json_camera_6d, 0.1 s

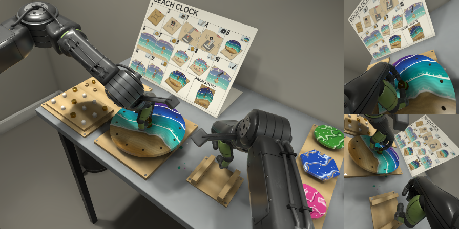R 112 101 625, -6 73 68, -13 -68 72, 10, tips 17 29 106, 17 65 107, 6 43 74, -10 40 66, -22 39 60. L -73 24 742, -6 73 68, -22 65 -72, 11, tips 17 -29 105, 18 -65 107, 6 -45 63, -10 -43 56, -22 -42 51. Base. Camera 571, 6 -73 -68
{"right": {"position": [0.112, 0.101, 0.625], "rotation": [-0.990, 0.044, -0.133, -0.127, -0.682, 0.721], "gripper": 0.010, "thumb": [0.017, 0.029, 0.106], "index": [0.017, 0.065, 0.107], "middle": [0.006, 0.043, 0.074], "ring": [-0.010, 0.040, 0.066], "little": [-0.022, 0.039, 0.060]}, "left": {"position": [-0.073, 0.024, 0.742], "rotation": [0.974, 0.191, -0.125, -0.221, 0.653, -0.724], "gripper": 0.011, "thumb": [0.017, -0.029, 0.105], "index": [0.018, -0.065, 0.107], "middle": [0.006, -0.045, 0.063], "ring": [-0.010, -0.043, 0.056], "little": [-0.022, -0.042, 0.051]}, "base": [0.000, 0.000, 0.000]}

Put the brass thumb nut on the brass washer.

{"right": {"position": [0.112, 0.101, 0.626], "rotation": [-0.990, 0.044, -0.134, -0.127, -0.681, 0.721], "gripper": 0.010, "thumb": [0.018, 0.028, 0.106], "index": [0.017, 0.065, 0.107], "middle": [0.006, 0.043, 0.074], "ring": [-0.010, 0.040, 0.065], "little": [-0.021, 0.039, 0.060]}, "left": {"position": [-0.075, 0.028, 0.746], "rotation": [0.974, 0.194, -0.120, -0.219, 0.653, -0.725], "gripper": 0.000, "thumb": [0.017, -0.033, 0.104], "index": [0.018, -0.057, 0.104], "middle": [0.006, -0.045, 0.064], "ring": [-0.010, -0.043, 0.057], "little": [-0.022, -0.042, 0.052]}, "base": [0.000, 0.000, 0.000]}
